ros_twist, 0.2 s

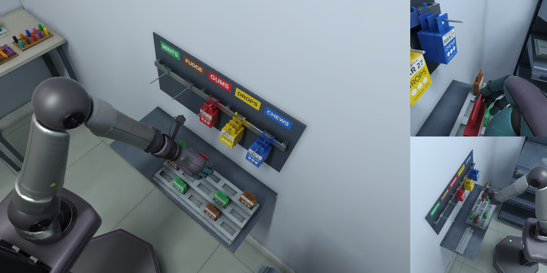R 464 -294 255, 52 -14 -84, -26 -97 0, 53, tips 15 14 124, 21 81 125, 4 82 125, -13 76 122, -28 77 109. Base. Camera 6 -471 1144, 52 20 -83, 42 -91 4

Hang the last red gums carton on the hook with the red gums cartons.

twist: {linear: {x: 0.107, y: 0.158, z: 0.107}, angular: {x: 0.00, y: 0.00, z: 0.00}}
gripper: {position: 0.038}
thumb: {thumb_x: 0.000, thumb_y: 0.000, thumb_z: 0.000}
index: {index_x: 0.000, index_y: 0.000, index_z: 0.000}
middle: {middle_x: 0.000, middle_y: 0.000, middle_z: 0.000}
ring: {ring_x: 0.000, ring_y: 0.000, ring_z: 0.000}
little: {little_x: 0.000, little_y: 0.000, little_z: 0.000}
cmd_vel: {linear: {x: 0.000, y: 0.000}, angular: {z: 0.00}}
